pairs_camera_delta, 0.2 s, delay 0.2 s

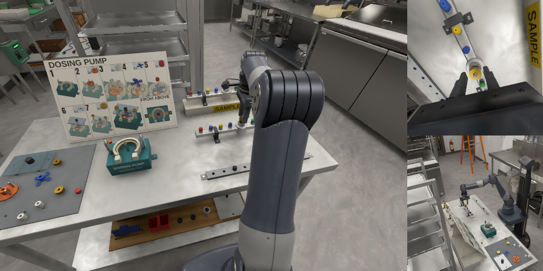R 163 -78 742, 0 72 69, -13 -68 72, 39. Base. Camera 543, 0 -73 -69

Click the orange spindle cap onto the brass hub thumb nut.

position x=+0 y=-3 z=-3 rotation rx=+0.4 ry=+32.1 rz=+30.8
